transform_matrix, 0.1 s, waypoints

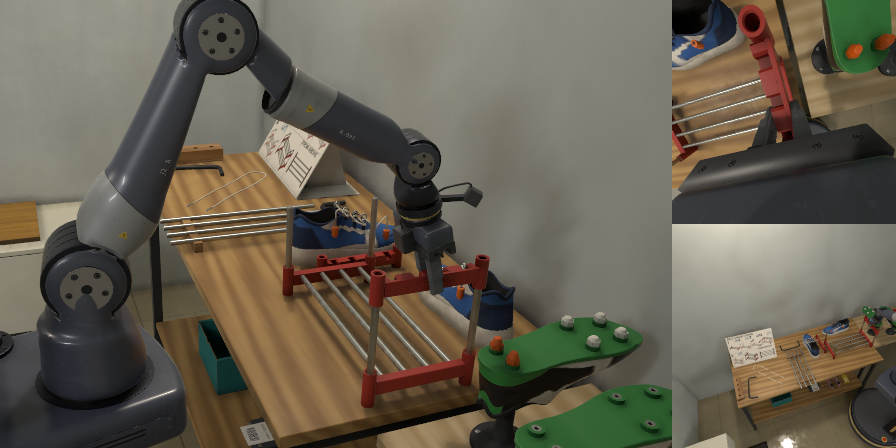R 555 -165 215, 25 -6 -97, -23 -97 0, 22. Base. Camera -219 -916 765, 56 73 -39, 81 -59 5
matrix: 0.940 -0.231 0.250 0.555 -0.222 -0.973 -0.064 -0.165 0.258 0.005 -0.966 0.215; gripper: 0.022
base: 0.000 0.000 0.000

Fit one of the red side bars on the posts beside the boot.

matrix: 0.940 -0.231 0.250 0.555 -0.222 -0.973 -0.064 -0.165 0.258 0.005 -0.966 0.199; gripper: 0.000
